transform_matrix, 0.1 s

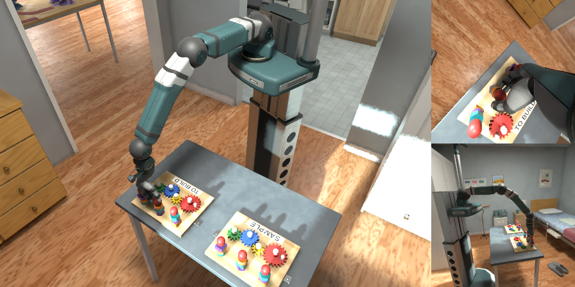R 649 148 104, -20 57 -80, 25 -76 -60, 34, tips 15 22 124, 22 71 125, 4 71 125. Base. Camera 852 863 1020, -42 -61 -67, -82 57 -2
matrix: 0.947 0.254 -0.196 0.649 0.320 -0.757 0.569 0.148 -0.004 -0.602 -0.798 0.104; gripper: 0.034; thumb: 0.015 0.022 0.124; index: 0.022 0.071 0.125; middle: 0.004 0.071 0.125
base: 0.000 0.000 0.000

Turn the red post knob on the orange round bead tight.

matrix: 0.654 0.603 -0.458 0.650 0.757 -0.523 0.391 0.150 -0.004 -0.602 -0.798 0.104; gripper: 0.035; thumb: 0.016 0.022 0.125
